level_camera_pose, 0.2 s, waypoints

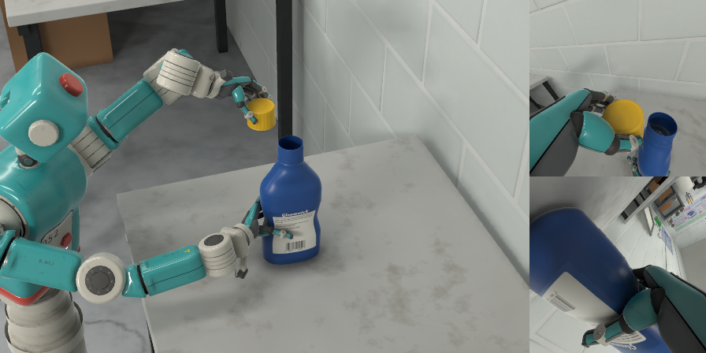R 12 1082 1223, 96 10 25, -24 -7 97, 63, tips 10 -14 78, 14 64 84, 3 61 83, -8 63 80, -20 82 55. L -26 864 1259, 63 71 -32, -48 3 -88, 44, tips 10 -4 82, 14 -58 83, 3 -58 83, -8 -55 80, -18 -54 72. Camera 1930, -1 63 78, 100 2 0
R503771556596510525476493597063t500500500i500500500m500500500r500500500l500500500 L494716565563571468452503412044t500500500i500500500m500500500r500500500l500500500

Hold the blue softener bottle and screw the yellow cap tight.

R503771556596510525476493597038t505547502i499472499m500486498r500492500l500499501 L494716565563571468452503412029t500480497i500510500m500506499r500503500
